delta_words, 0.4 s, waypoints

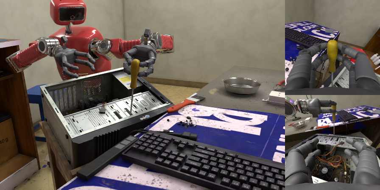R -240 237 1017, 76 31 -57, -63 13 -77, 70, tips 18 -43 146, 18 43 147, -18 43 147, -18 -43 147. L -27 194 824, -26 22 -94, -96 -17 22, 20, tips 18 17 145, 18 -18 145, -18 -17 146, -18 17 146. Camera 1104, -1 33 94, 100 2 0

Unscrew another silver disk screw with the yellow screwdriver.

R down 1 tipaway 0 open 1t500499501i500500500m500500500r500500500 L right 1 down 1 tipnear 1 cw 11 tipleft 3 close 15t500474487i501537479m501538478r501463479
